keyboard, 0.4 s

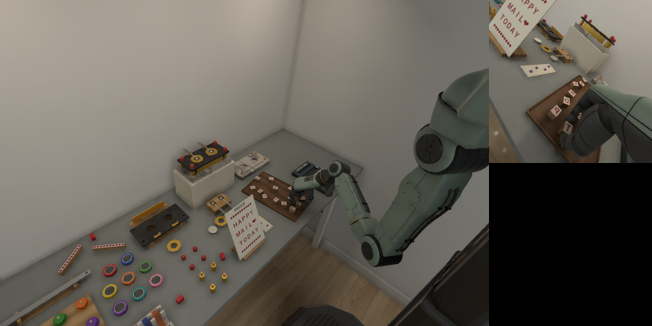R 303 896 861, 0 100 0, -91 0 40, 14, tips 20 33 148, 20 80 150, 8 52 90, -13 49 80. Base. Camera 931, 3 62 79, 100 -5 0

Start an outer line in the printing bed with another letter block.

> f1 x2 thumb 0 2 0 index 0 -2 0
